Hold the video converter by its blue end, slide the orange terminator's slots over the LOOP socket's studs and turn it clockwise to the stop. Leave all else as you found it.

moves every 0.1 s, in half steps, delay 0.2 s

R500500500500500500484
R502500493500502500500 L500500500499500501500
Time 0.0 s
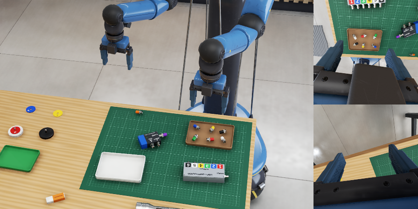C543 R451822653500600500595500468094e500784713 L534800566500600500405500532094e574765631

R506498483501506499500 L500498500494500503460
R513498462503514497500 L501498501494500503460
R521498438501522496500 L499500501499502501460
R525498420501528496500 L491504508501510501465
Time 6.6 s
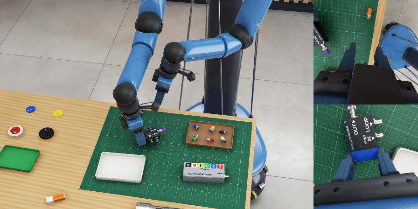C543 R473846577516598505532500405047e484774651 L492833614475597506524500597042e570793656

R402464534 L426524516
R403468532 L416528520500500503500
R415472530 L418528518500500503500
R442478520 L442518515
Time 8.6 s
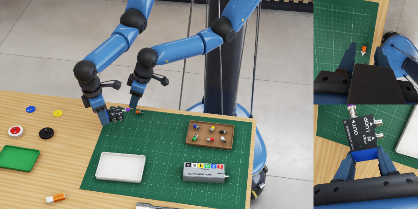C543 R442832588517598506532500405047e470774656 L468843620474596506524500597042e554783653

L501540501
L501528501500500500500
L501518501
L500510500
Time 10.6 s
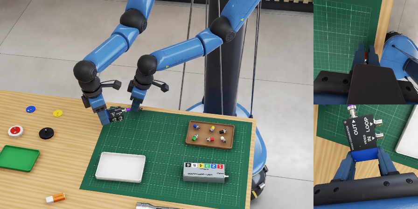C543 R442832588517598505531500405047e470774656 L468848620474596506523500597010e553783653

R559468526485520462500 L494402503510464519500
R569462528482522453500 L494398500512456521500
R573458530480522450500 L502388487515450527500
R573456530480524450500 L508380470518446530500
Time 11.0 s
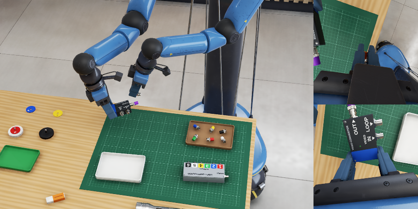C543 R451827592536593494520487403047e471781663 L466828620463593505504497600010e558786655

R572456531481524449500 L519382451516444529500
R570456529482522450500 L529390438515448527500
R569454528482522450500 L535404430514454526500
R567454527480524450500 L538418427511460523500
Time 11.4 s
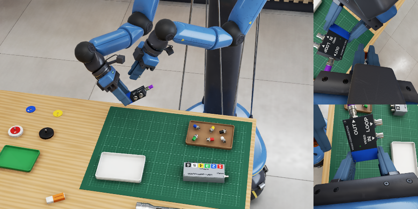C543 R467818598564572473494469405047e475791678 L468803614445583496467482592010e562789654

R566452528480524450500 L538428430510464519500
R562452529480524450500 L536436440508466517500
R555456528481522454500 L535454464507474513500
R548464523485518462500 L533476488504482510500
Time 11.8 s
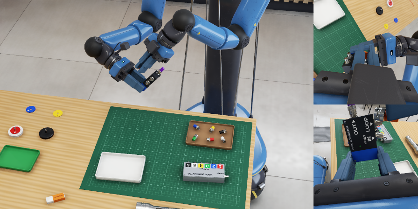C543 R482808604578540452465464414047e485799694 L477784598434574484444466576010e565788648

R531476515491512473500 L527498510
R515486507495506486500 L522512523
R506494503497502494500 L515512521
L508508514
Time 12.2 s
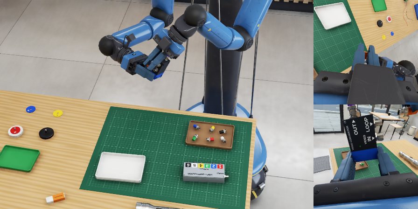C543 R492800609578512438444467424047e496802708 L484778595431569477437459566010e569790649

L504504507
hold
hold
hold
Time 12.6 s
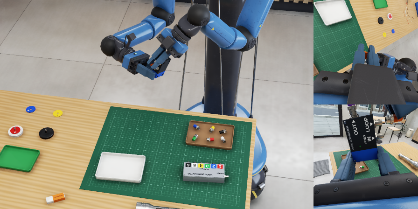C543 R492799610577510437443468425047e497802709 L486780598431569477437459566010e572792651

L501500501501500501500
L501502501506500503500
L501502501
L501502501503502503500
L501502504
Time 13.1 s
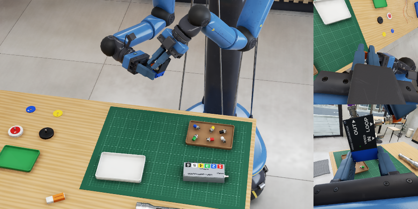C543 R492799610577510437443468424047e497802709 L486780598431569478437457565010e572792651

L504502504
L506500506
L504500504
L501500504
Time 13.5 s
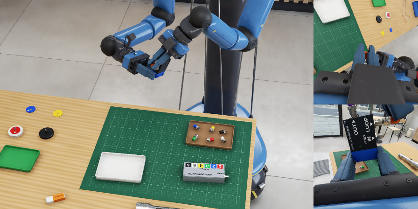C543 R492799610577510437443468424047e497802709 L487781599430568480438456565010e573793652

hold
hold
L500500500
hold
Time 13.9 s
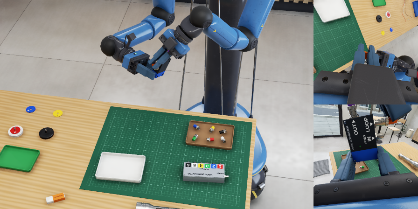C543 R492799610577510437443468425047e497802709 L487781599430568480438456565010e573793652

L503500503
L506500506
L506502506499500499500
L504502507
hold
L500500503500500500500
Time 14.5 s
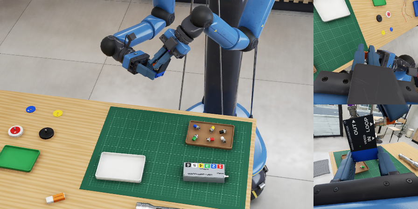C543 R492799610577510437443468424047e497802709 L488781600430568479438456565010e574793653

hold
L501500501
L501500501501500501500
L501500501504502504500
L501500501508504509500
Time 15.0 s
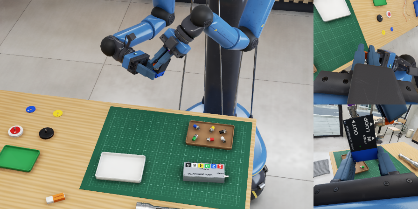C543 R492799610577510438443467424047e497802709 L488782600430568479438457565010e574794653

L501500501515508519500
L501500501522512529500
L501500501526516536500
L501500501529518539500
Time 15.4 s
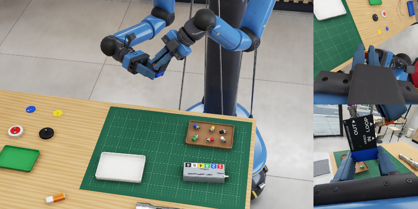C543 R492799610577510438443468424047e497802709 L488782600424563485444448564010e577794653

L500502503530518540500
L500500503532518542500
L500500503532518542500
L501502501532518542500
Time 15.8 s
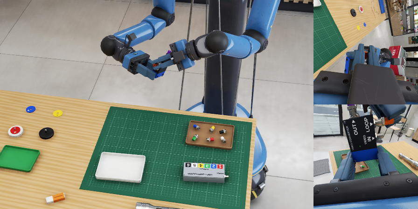C543 R493800610577511438443468424047e497802709 L488782600408539508471422555010e584796653

L501502501532518542500
L500500500532518542500
L500500500530518540500
L500500500530518540500
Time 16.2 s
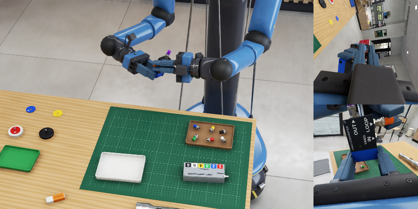C543 R493800610577511438443468424047e497802709 L488782601404504526505407536010e586796652

L501500501532518542500
L501502501530516540500
L500500500526514536500
L500500500524514530500
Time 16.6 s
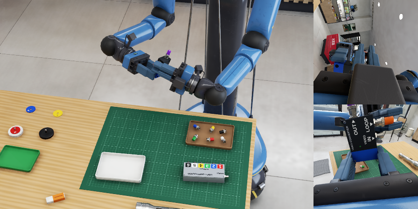C543 R493800610577511437443468424047e497802709 L488782601413467536539408510010e582794647

L501500501517510523500
L501500501510506513500
L500500500506504509500
L500498500503504506500
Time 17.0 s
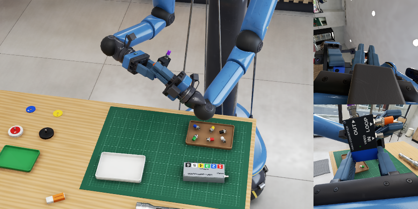C543 R492800610577510437443468424047e497802709 L488782600427441535559420490010e575789641

L497498500503502503500
L497498497
L499498499501500501500
hold
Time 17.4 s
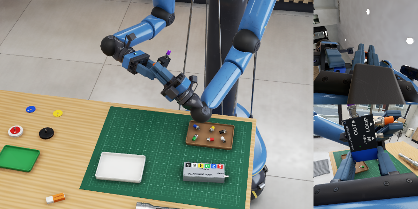C543 R492799609577510437443468425047e497802709 L488782600431437535562423486010e573787639

hold
L499498499500500500514
hold
hold
hold
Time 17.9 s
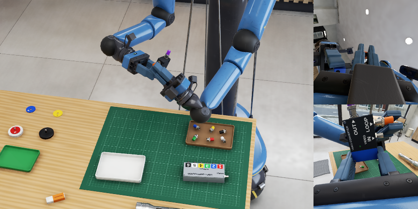C543 R492799609577510437442468425047e497802709 L488781600431436535563424485010e572787638

hold
L501500501
L504502499
L507506493
L516510482
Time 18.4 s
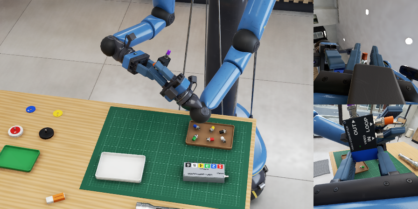C543 R492799610577510437443468424047e497802709 L488781600431436534563424485024e572786638

L530512468
L546508458
L556502454
L553500460
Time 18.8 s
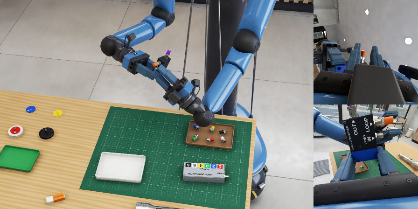C543 R492799610577510437443468424047e497802709 L492784596431436534563424485024e572784634

L539496471
L520496483
L506498494
hold
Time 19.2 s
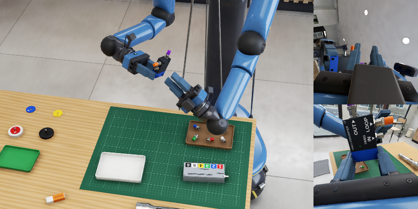C543 R493799609577510437443468424047e497802709 L502784587431436534563424485024e576782628

hold
hold
R499506496503498506500
R497516489504494513500
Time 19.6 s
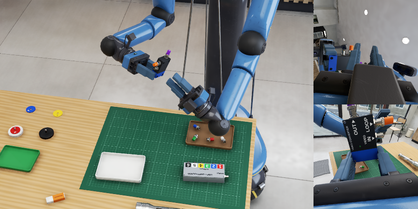C543 R492799610577510437443468424047e497802709 L503784586431436534563424485024e576781628

R492530477509488524500
R488544467514482534500
R484554460518478541500
R481558457519478546500
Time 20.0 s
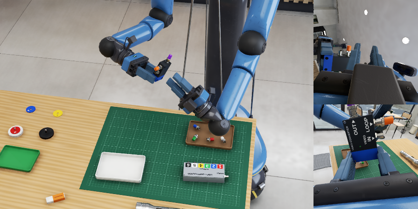C543 R492803607579520442450465421047e493801704 L503784587431436534563424485024e576781628

R481558457519478548500
R479558459519478548500
R477556459519478548500
R475554457519478548500
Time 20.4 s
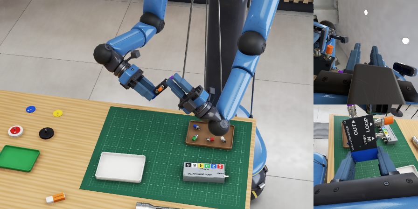C543 R488816598575553461477465409047e485797688 L503784586431436534563424485024e576781628

R475554457518476547500
R474554459518476547500
R472556457519478548500
R472556457518478547500
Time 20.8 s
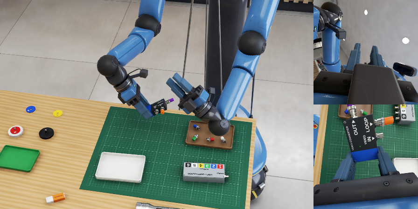C543 R482829588555582483506476403047e482789671 L503784586431436534563424485024e576781628

R477558464513482540500
R482560473509486530500
R489556486505492520500
R494544494
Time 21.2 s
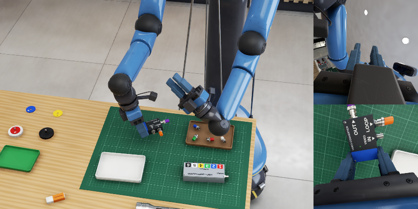C543 R477842579526597502527495404047e484778655 L503784586431436534563424485024e576781628

R499532499499500501500
R500518500500500500500
R500510500
R500504500
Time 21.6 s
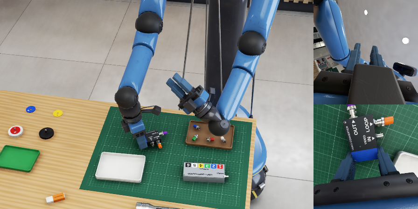C543 R475853577517598505531500405047e484772648 L503784586431436534563424485024e576781628

hold
hold
R501502501500500500523
hold
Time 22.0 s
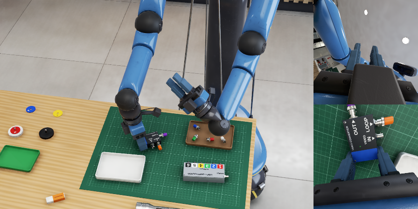C543 R475854577516599506531500405047e484771647 L503784586431436534563424485024e576781628

hold
hold
hold
hold
R499486501
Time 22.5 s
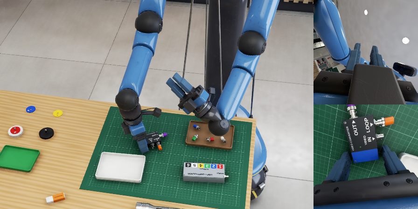C543 R475854577516599506531500405070e484771647 L503784586431436534563424485024e576781628

R500466500
R500436500
R500402500
R500398500
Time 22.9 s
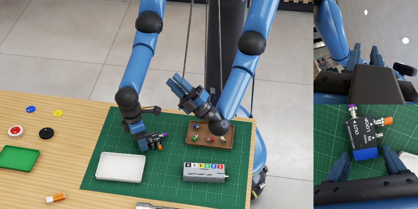C543 R475851577516599506531500405070e484773649 L503784586431436534563424485024e576781628

R501422501
R501454501
R500482500
hold
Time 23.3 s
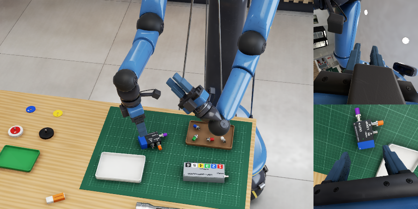C543 R475831577516599505531500405070e485776652 L503784587431436535563424485024e576781628

hold
hold
hold
hold
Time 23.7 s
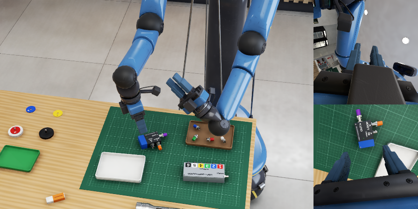C543 R475829577516599506531500405070e485775651 L503784586431436534563424485024e576781628

hold
hold
hold
hold
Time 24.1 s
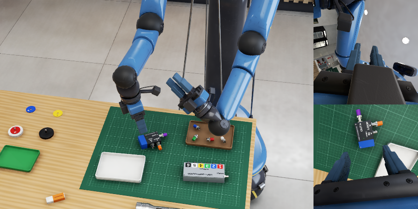C543 R475829577516599506531500405070e485775651 L503784586431436534563424485024e576781628

hold
hold
hold
hold
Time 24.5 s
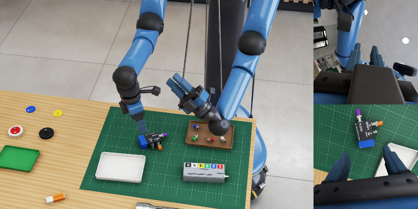C543 R475829577516599506531500405070e485775651 L503784586431436534563424485024e576781628

done
